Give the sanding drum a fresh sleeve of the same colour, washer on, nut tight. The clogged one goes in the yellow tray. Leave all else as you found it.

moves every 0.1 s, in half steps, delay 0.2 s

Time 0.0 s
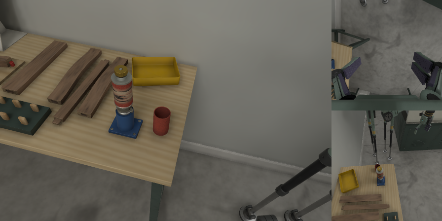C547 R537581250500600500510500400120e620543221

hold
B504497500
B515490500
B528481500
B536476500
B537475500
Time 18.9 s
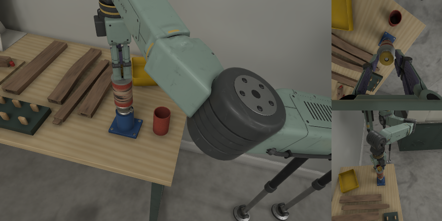C547 R477591369500600500519500402042e526552296

R500500502498610500500
R500500500500600500460
R500500500500558500460
R500500500500506500460
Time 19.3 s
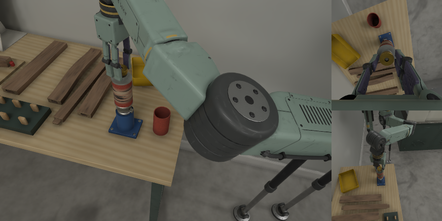C547 R477591369500600500434500425041e525555296

R500500500500450500500
R500500500500408500500
R500498500500394500500
R500498500500392500500
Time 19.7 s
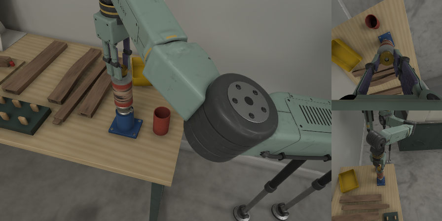C547 R477591369500600500449500414033e525555296

R500498500500390500500
R500498500500390500500
R500496500500392500500
R500496500500390500500
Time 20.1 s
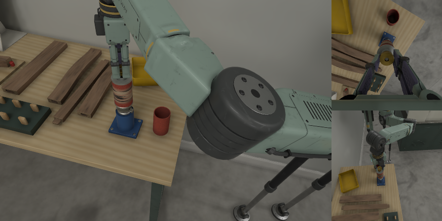C547 R477591369500600500529500404033e526552296

R500496500500390500500
R500496500500390500500
R500496500500390500500
R500496500500390500500e510474500
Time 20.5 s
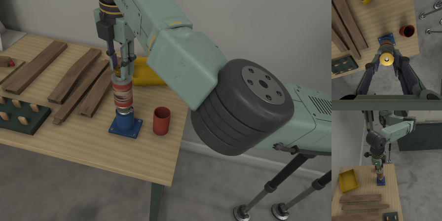C547 R477591369500600500590500456033e527549296

R500496500500390500500
R500496500500390500500
R500496500500388500500
R500496500500390500500
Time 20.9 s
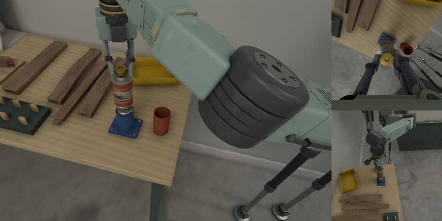C547 R477591369500600500589500545033e529543296

R500496500500392500500e502498500
R500496500500388500500
R500496500500390500500e502496500
R500496500500390500500e498506498
